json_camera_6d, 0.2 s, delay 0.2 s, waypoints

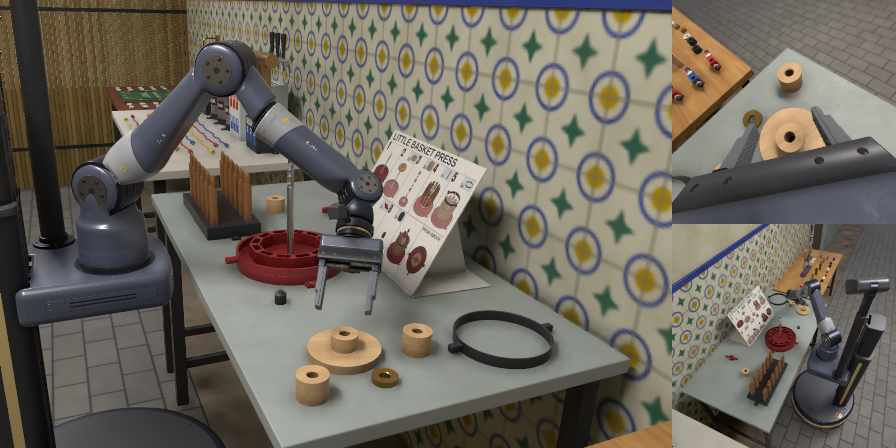R 13 138 1080, -15 88 -45, -98 -9 15, 75. Base. Camera 587, 3 -94 -33
{"arm": {"position": [0.013, 0.138, 1.080], "rotation": [-0.093, -0.462, -0.882, -0.985, -0.086, 0.149], "gripper": 0.075}, "base": [0.000, 0.000, 0.000]}

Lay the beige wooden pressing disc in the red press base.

{"arm": {"position": [0.021, 0.159, 1.089], "rotation": [-0.041, -0.512, -0.858, -0.995, -0.058, 0.083], "gripper": 0.075}, "base": [0.000, 0.000, 0.000]}
